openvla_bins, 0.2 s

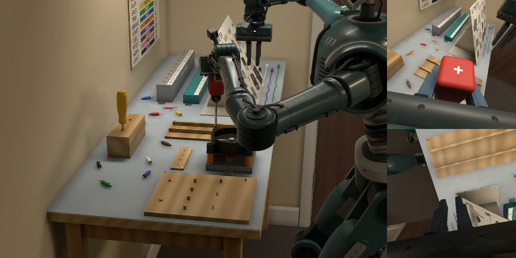R 193 -217 2079, 1 92 39, -98 -6 16, 16. L 63 -166 1882, -10 12 99, 99 -6 10, 42. Base. Camera 809, -1 -92 -38

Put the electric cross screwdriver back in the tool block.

128 128 128 128 128 128 37 127 118 124 128 128 128 65 128 128 128
